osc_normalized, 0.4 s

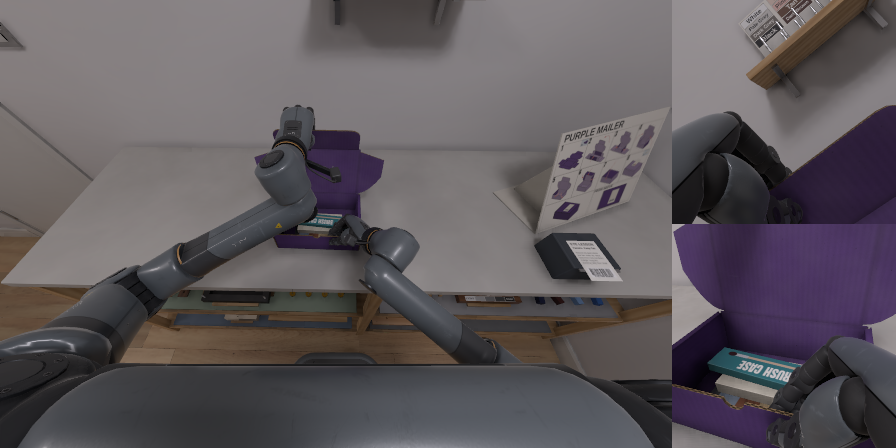R 450 7 866, 2 62 -78, 100 -3 0, 0, tips 17 40 124, 24 56 125, 6 57 124, -13 56 122. L 614 66 1087, 72 -2 -70, -69 2 -72, 0, tips 16 -36 123, 24 -51 124, 6 -51 123, -13 -53 121. Base. Head 0 55. Camera 122 0 1406, 57 0 -82, 0 -100 0

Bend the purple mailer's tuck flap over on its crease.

[0.000, 0.000, 0.000, 0.000, 0.000, 0.000, 0.99, 0.023, 0.141, -0.085, -0.010, -0.086, -0.046, 0.000, -0.044, -0.020, 0.006, -0.021, -0.009, 0.018, 0.000, -0.072, -0.008, -0.414, -0.005, 1.00, 0.000, 0.000, 0.000, 0.000, 0.000, 0.000, 0.000, 0.000, 0.000, 0.000, 0.000, 0.000, 0.000, 0.000, 0.000, 0.000, 0.000]
